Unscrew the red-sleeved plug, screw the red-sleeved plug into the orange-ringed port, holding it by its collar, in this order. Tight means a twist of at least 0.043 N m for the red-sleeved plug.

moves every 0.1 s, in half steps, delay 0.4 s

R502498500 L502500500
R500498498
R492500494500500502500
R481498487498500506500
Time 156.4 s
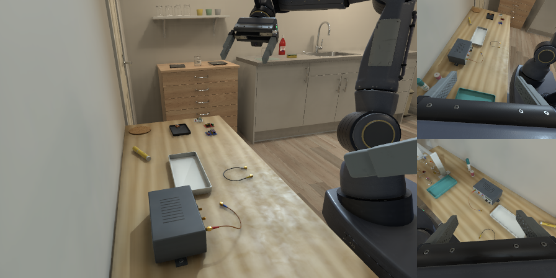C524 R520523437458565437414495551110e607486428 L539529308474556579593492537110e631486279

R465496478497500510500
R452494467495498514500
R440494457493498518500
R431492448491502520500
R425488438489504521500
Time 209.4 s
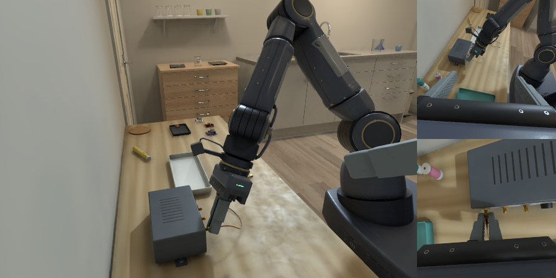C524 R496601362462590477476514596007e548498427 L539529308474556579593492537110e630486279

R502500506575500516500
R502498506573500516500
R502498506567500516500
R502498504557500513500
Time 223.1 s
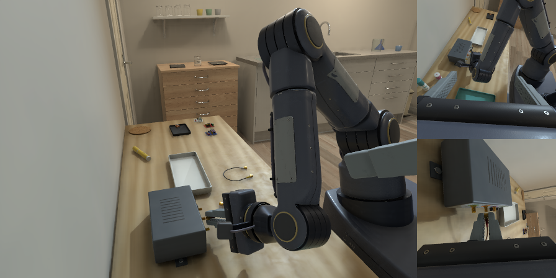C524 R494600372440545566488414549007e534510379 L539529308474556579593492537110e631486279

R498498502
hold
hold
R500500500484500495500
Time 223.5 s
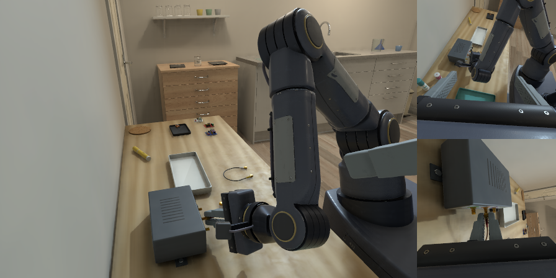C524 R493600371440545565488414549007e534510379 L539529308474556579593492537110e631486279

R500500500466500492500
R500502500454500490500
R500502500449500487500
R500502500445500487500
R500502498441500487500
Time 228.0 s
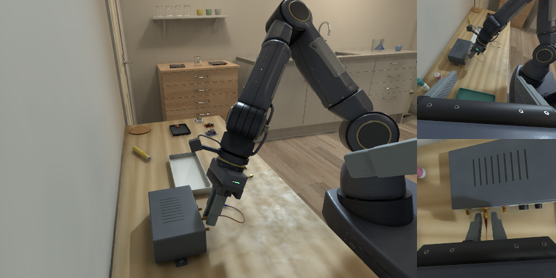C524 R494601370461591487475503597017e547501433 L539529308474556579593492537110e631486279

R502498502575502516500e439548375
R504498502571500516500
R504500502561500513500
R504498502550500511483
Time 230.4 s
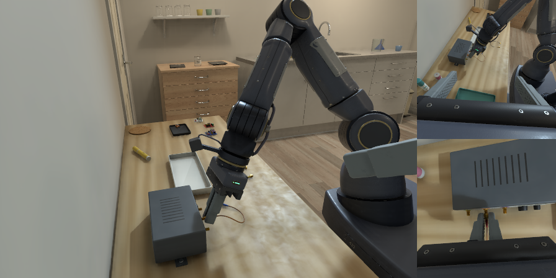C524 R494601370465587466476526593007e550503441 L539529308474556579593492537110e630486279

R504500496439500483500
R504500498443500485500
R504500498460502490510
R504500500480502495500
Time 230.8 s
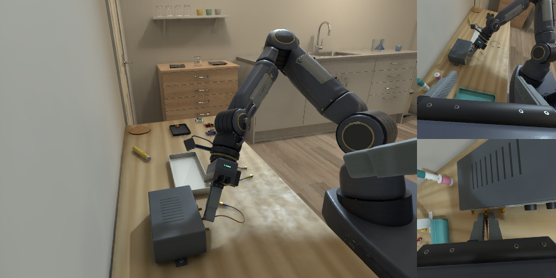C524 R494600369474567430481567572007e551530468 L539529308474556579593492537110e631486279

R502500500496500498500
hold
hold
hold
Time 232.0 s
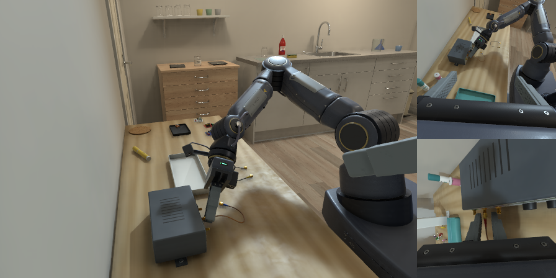C524 R494601369475569433481565574017e551529467 L539529308474556579593492537110e631486279

R502496506561500515500
R500498506565502515500e464484416
R500498504571502518500
R500498504575500520500
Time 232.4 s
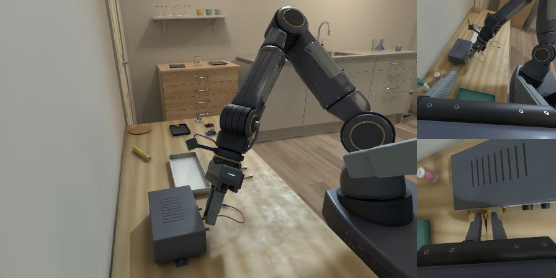C524 R494601370465588468476524594017e550502440 L539529308474556579593492537110e631486279

R500496502579500520500
R502498502577500518500
R504498502575500516500
R504498504569500516500
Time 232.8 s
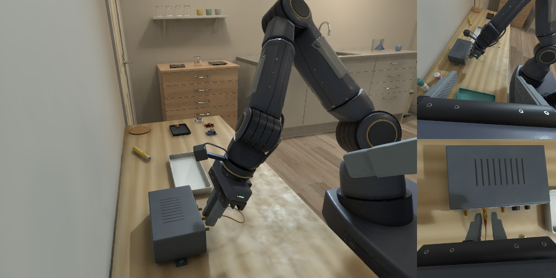C524 R493601371453587514476472593017e541501421 L539529308474556579593492537110e631486279

R504498502559500513500
R504498500546500510483e478544425
hold
R502500502506500500500
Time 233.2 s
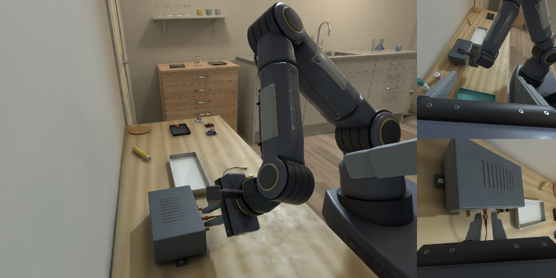C524 R493600372442561555484426565017e530509395 L539529308474556579593492537110e631486279

hold
R502500502500500500500
hold
R502500502490500497500
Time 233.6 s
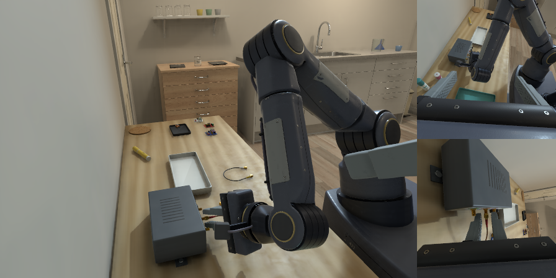C524 R493600371440545566488413548009e528514385 L539529308474556579593492537110e631486279

R502502502470500492500
R502502502451500487500
R502504500439502485500
R502504500433502484500
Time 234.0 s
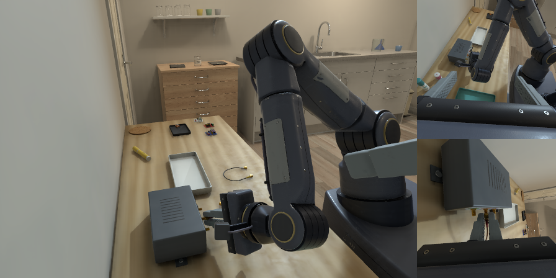C524 R493600371440547564487415550007e528514386 L539529307474556579593492537110e631486279

R502504500427500482500
R504504498425500482500
R504504498425502482500
R504504498427502480500
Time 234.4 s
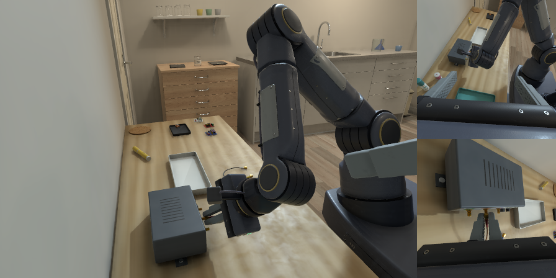C524 R493600371447576538479445581007e534505407 L540529308474556579593492537110e631486279

R506504498427502480500e543510590
R506504496429502482500
R506504496437502485500
R504504496443502485500
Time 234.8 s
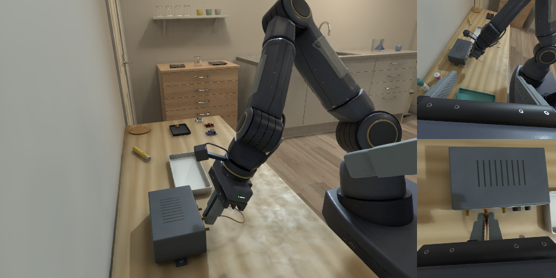C524 R493601370459591489475500597007e547500430 L539529308474556579593492537110e630486279

R504502496443500483500
R504502496437500483500
R504500496439500485500
R504500496445500485500
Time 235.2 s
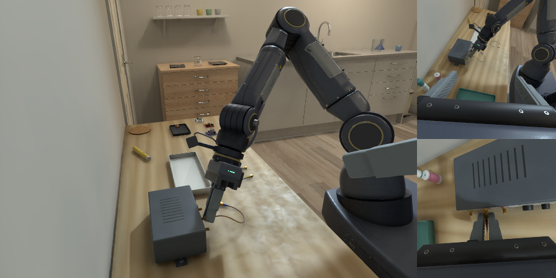C524 R494600369469579447478548585007e551511453 L539529308474556579593492537110e631486279

R504500498459500488510
hold
R504502500496500498500
hold
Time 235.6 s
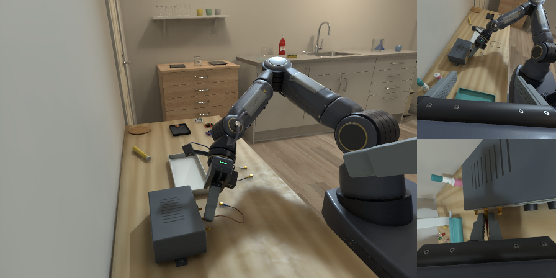C524 R494600369477552418485582556007e554549477 L539529308474556579593492537110e631486279

hold
hold
hold
hold
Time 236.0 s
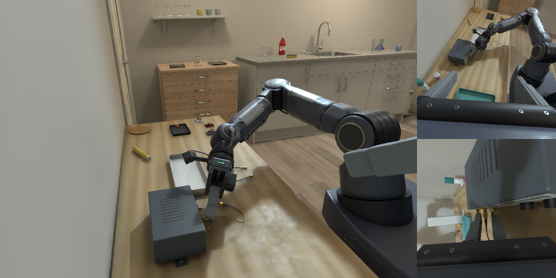C524 R494600369479545413488587548017e556558479 L539529308474556579593492537110e631486279

R502496496
hold
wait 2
R502500500522500505500
R502502500544500510500
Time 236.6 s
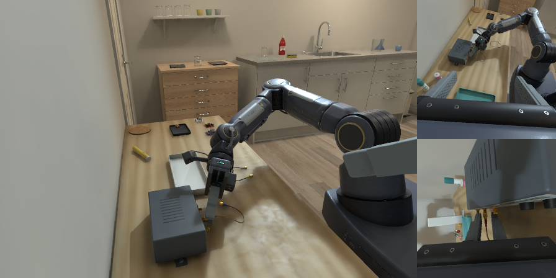C524 R494600369479545413488587548017e555557479 L539529308474556579593492537110e631486279

R502502500559500515500e474320423
R502502502565500515500
R502500502565500515500
R500498504561500515500
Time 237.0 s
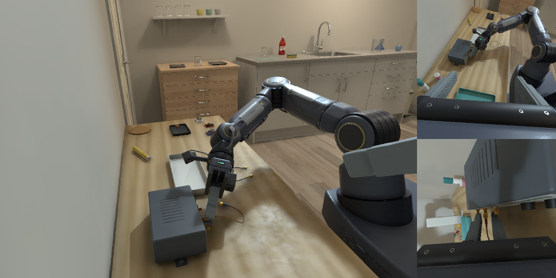C524 R494600369477554419486581557017e552543474 L539529308474556579593492537110e631486279

R502498506557500515500
R502496506561500515500e492440395
R500498504565502515500
R498498504569502518500
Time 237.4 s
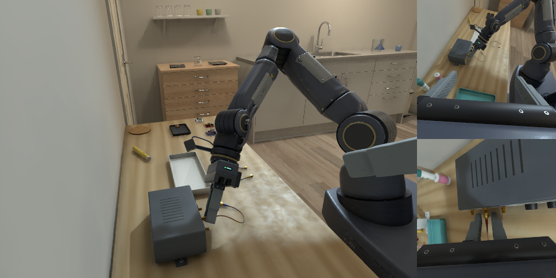C524 R494601369470581450478545586017e550508448 L539529308474556579593492537110e631486279

R500498504573500518500
R502496504577500518500
R502498504577500518500
R502498504575500516500
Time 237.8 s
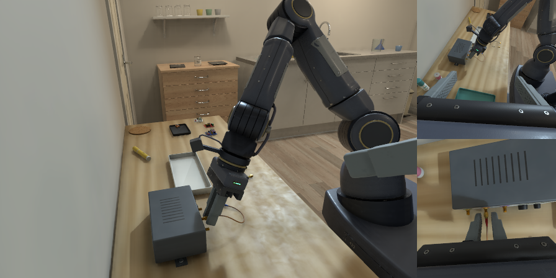C524 R494601370459591490475500597017e546500428 L539529308474556579593492537110e631486279

R504498502571500516500e448552379
R504498502565500515500
R504500502555500513483
R504500502534500508500
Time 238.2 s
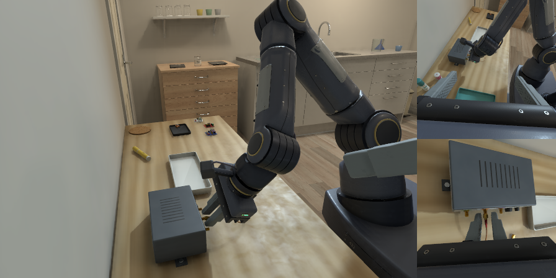C524 R493600371446576537479446581017e534505404 L539529308474556579593492537110e631486279

hold
R502500502502502500500
hold
hold
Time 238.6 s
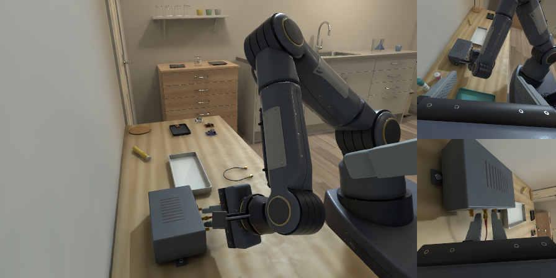C524 R493600371440547564487415550017e528514385 L539529307474556579593492537110e631486279

R502498502498500498500
R502500500482500495500
R502502500460500490500
R502504500443500487500
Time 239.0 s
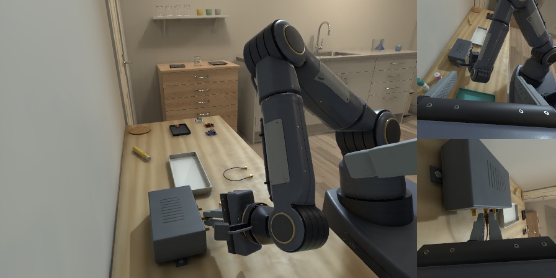C524 R493600371440545566488413548007e528514384 L540529308474556579593492537110e631486279

R502504500435500485500
R502504498431500482500
R504504498427500482500
R504504498425500482500
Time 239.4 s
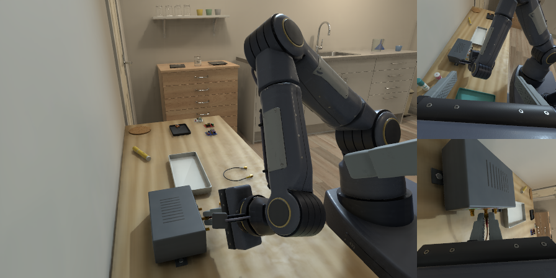C524 R493600371443561555483426565007e531508397 L539529308474556579593492537110e631486279

R504504496425502482500
R506504496427502480500e549502591
R506504494429500480500
R506502494435500483500
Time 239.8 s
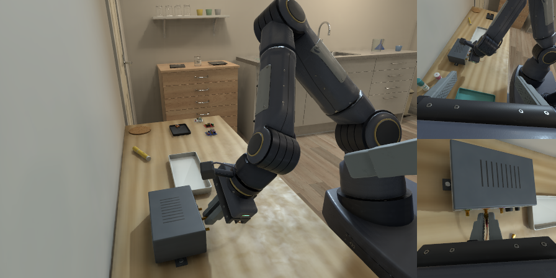C524 R493600370453587514476472593007e543500423 L539529308474556579593492537110e631486279

R506504494441502485500
R506504494441502485500
R506502494439500485500
R504500492437498483500
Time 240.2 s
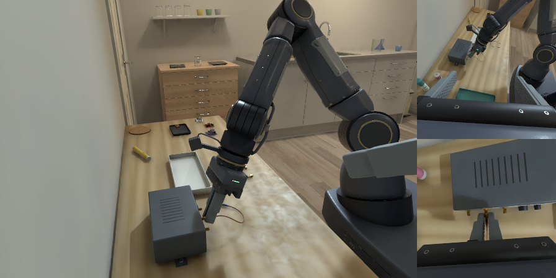C524 R494600370465587466476527593007e551503443 L539529308474556579593492537110e630486279

R504500492441498483500
R504500494449500487510
R504500494470500492500
R504500496e504544508
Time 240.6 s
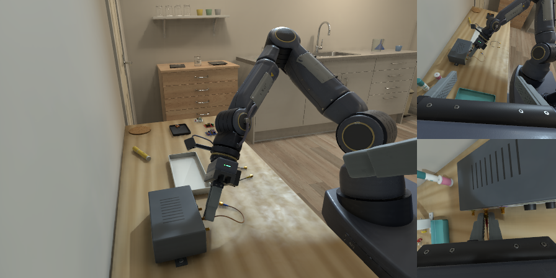C524 R494600369473567430481567572007e552534470 L539529308474556579593492537110e631486279

Re498510500
hold
hold
R502500498502500500500
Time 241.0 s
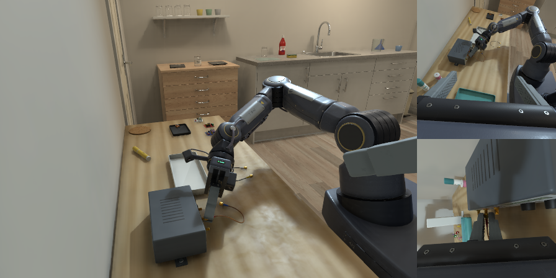C524 R494600369478545414487586549007e555557479 L539528308474556579593492537110e631486279

R502502500520500505500
R504502500542500510500
R504502500559500513500
R502502500565500515500
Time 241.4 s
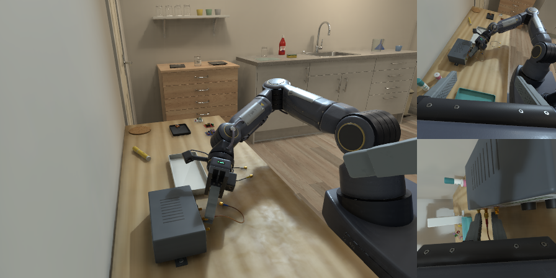C524 R494600369478546414488586549017e555557478 L539529308474556579593492537110e631486279

R500500502565500515500
R500498506559500515500e497370370
R500496506557500513500
R502496506561500513500
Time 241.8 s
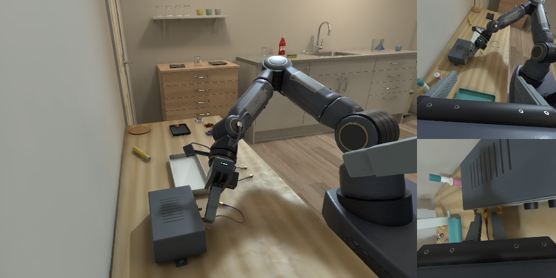C524 R494601369474569432482565574017e550522462 L539529308474556579593492537110e631486279

R500498504563500515500
R500498504569500518500e456496418
R500498504575500518500
R500496504577502520500
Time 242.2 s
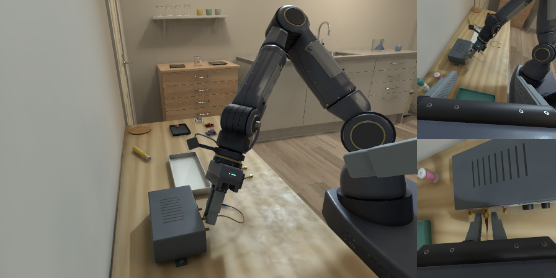C524 R494601369465588468476525594017e550501437 L539529308474556579593492537110e631486279

R502496502577500518500
R504498502577500518500
R504500502571500516500
R504498502565500515500
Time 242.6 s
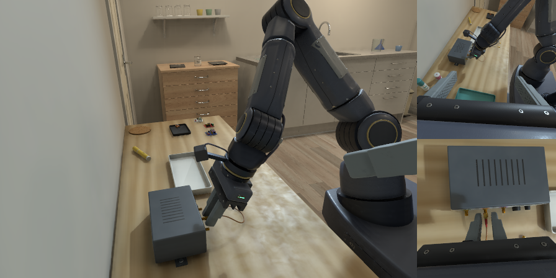C524 R493601371453587514476472593017e539501417 L539529308474556579593492537110e631486279

R504498502553500513483
R504498502534500508500
hold
hold
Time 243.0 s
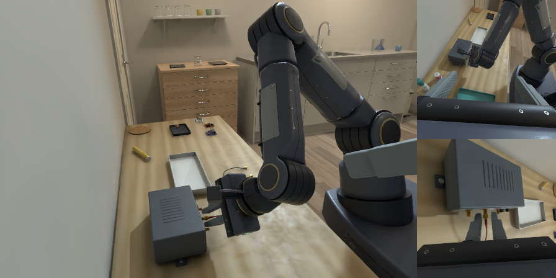C524 R493600371442561555484426565017e530510391 L539529308474556579593492537110e631486279

hold
hold
R502500502498500500500
R502500500482500495500
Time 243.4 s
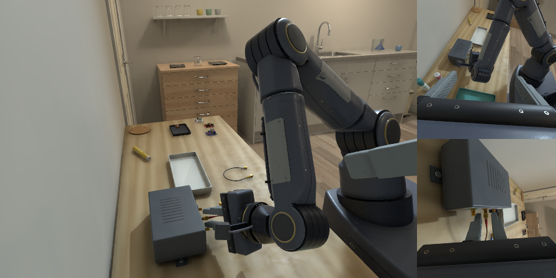C524 R493600371439545566488413548012e529514384 L539529308474556579593492537110e631486279

R502502500460500490500e508472573
R502504500443500485500
R502504500433500484500
R502504498429502482500
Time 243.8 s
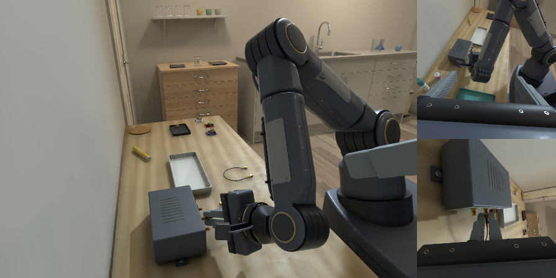C524 R493600371439546565488414550007e529513386 L539529307474556579593492537110e631486279

R502504498427502482500
R504504498425500482500
R504504496425500482500
R504504496427500480500
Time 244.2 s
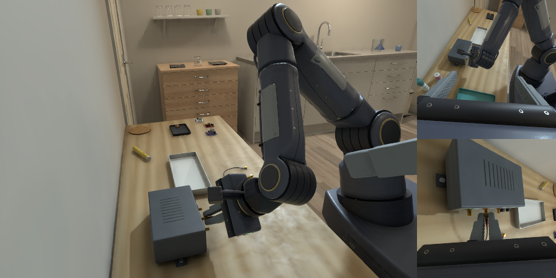C524 R493600371446576537479445581007e536504411 L540529308474556579593492537110e631486279

R506504494429500480500
R506504494433502482500
R504504494441502485500
R504504494445500485500
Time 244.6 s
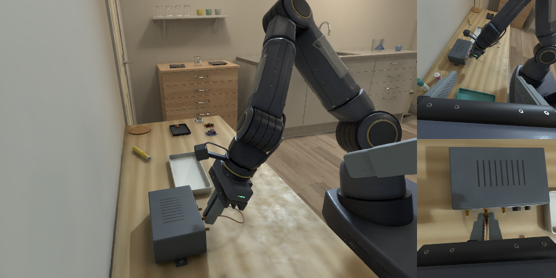C524 R494600370459591489475500597007e549499432 L539529308474556579593492537110e630486279

R504502492439500485500
R504502492435500483500
R504500492441500485500e515698599
R504500494451500487510e521676563
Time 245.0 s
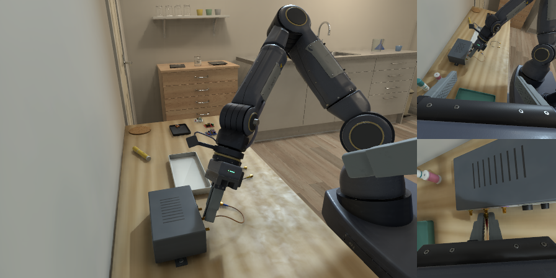C524 R494600369469580448478547585007e551513455 L539529308474556579593492537110e631486279

R504500494470500492500
hold
hold
hold
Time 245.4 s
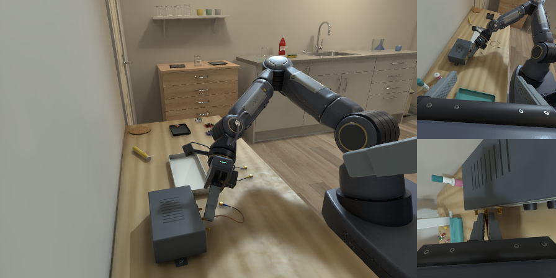C524 R494600369477552418485582556007e555552478 L539529308474556579593492537110e631486279

hold
R502500500520498503500
R502502500544498508500
R502502500559500513500e472316420
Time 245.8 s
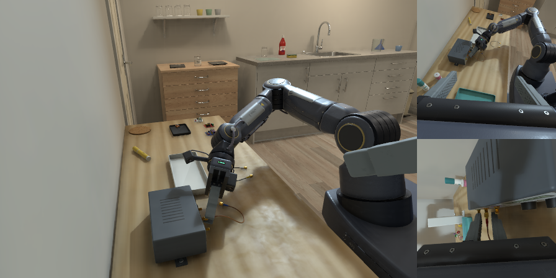C524 R494600368478545414488587549017e555557479 L539529308474556579593492537110e631486279

R502502502565500515500
R502500502565500517500
R500498504561500515500
R502498506559500515500
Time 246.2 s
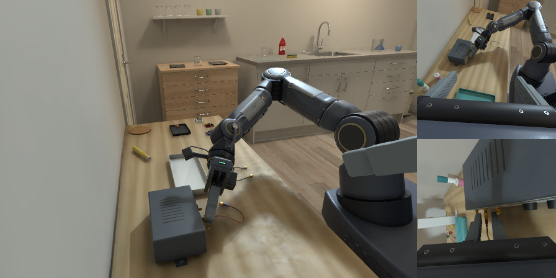C524 R494601369476561424484574565017e551534470 L539529308474556579593492537110e631486279

R502498506561500515500e489440397
R500496504563500515500
R498498506569500516500
R500498504573502518500
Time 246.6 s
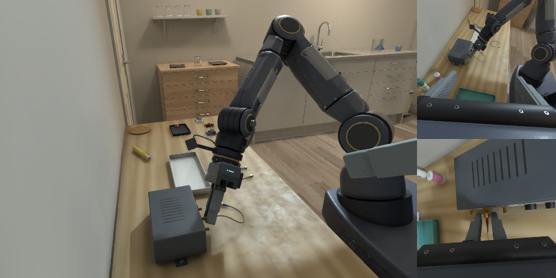C524 R494601369468585459477535591017e550503442 L539529308474556579593492537110e631486279

R502498504577502520500
R502498502579500518500
R502498502577500516500
R504498502573500516500
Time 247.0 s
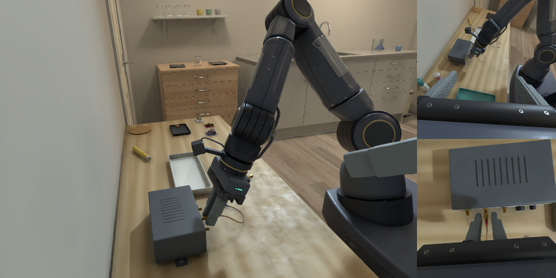C524 R493601370456590501475486596017e543500423 L539529308474556579593492537110e631486279

R504498502565500515500
R504498502555500513483e473550406
R504498502534500508500
hold
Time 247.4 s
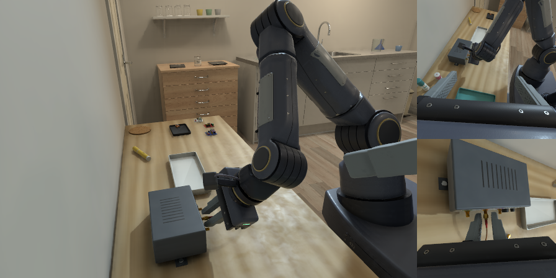C524 R493600371444569547481435574017e531508397 L539529308474556579593492537110e631486279

hold
hold
hold
R502500502498500500500
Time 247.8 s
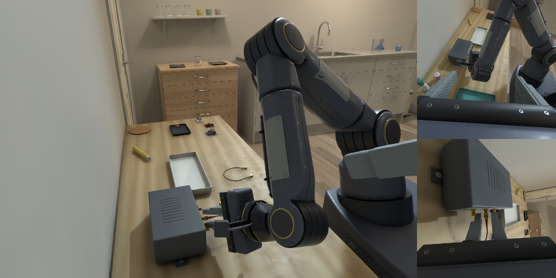C524 R493599371439545566488413548017e528514384 L539529307474556579593492537110e631486279

R502500502482500495500
R502502502460500490500
R502504502443500485500
R502504500435500485500
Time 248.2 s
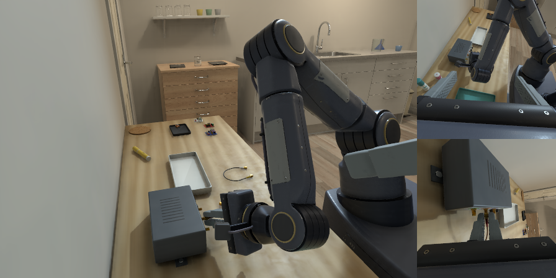C524 R493600371440545565488413549007e528514385 L539529308474556579593492537110e631486279

R502504500429502482500
R502504498427502482500
R504506498425500480500
R504506496423500480500
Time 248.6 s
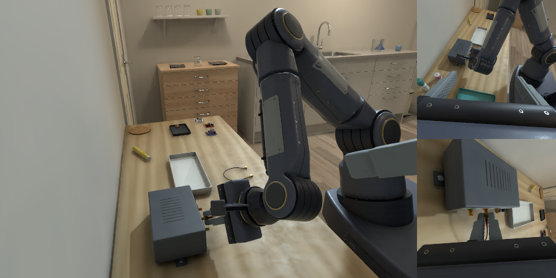C524 R493600371444569547481435573007e533505404 L540529308474556579593492537110e631486279

R506506496425502480500e551502595
R506504494429502482500
R506504494435500483500
R506504494441500485500
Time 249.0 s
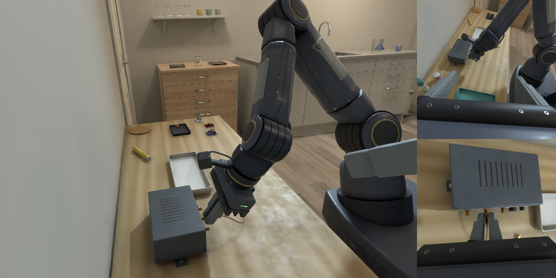C524 R493600370456590502475486596007e546499428 L540529308474556579593492537110e630486279

R506504494443500485500
R506504492439500483500
R504502492435500483500
R504500492439500483500
